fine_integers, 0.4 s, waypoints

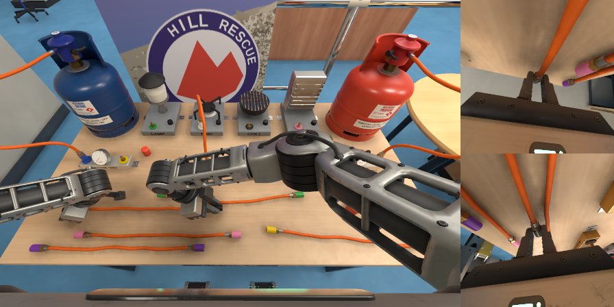R 313 46 774, 1 -48 -88, 100 1 1, 17. L 305 468 774, -4 71 -70, -100 -5 0, 17. Base. Head 0 54. Camera 113 1 1323, 58 0 -81, 0 -100 0
31322,4619,77414,19349,19473,-4841,1696,30477,46802,77393,-18050,17139,7635,1699,0,0,0,8,9487

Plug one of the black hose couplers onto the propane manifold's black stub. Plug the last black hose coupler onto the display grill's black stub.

32456,4098,86024,21096,19630,-3667,0,31126,45084,85797,-20032,17214,6840,10,23,-12,-3,3,9482
